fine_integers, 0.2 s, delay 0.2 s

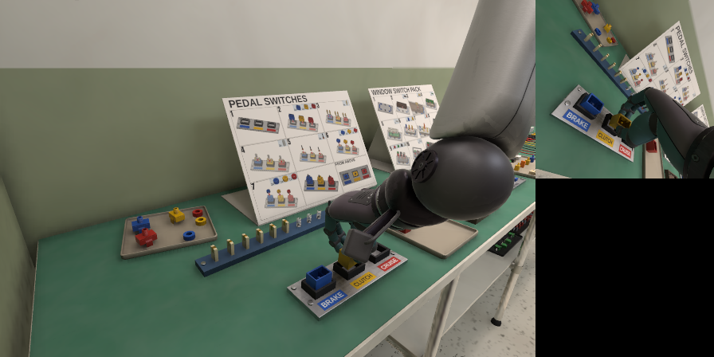R 363 -207 55, 2 -34 -94, 91 -38 16, 17, tips 14 30 124, 23 62 125, 6 62 124, -10 43 56, -22 41 51. Base. Camera 265 191 330, 50 -78 -36, -84 -54 0
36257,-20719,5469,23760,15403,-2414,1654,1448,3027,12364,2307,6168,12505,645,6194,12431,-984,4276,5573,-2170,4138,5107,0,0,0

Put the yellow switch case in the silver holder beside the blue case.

36191,-20445,5155,24266,15787,-2288,163,1725,5138,11588,2139,4968,12095,589,5222,11979,-1005,4217,5617,-2111,4095,5152,0,4,0
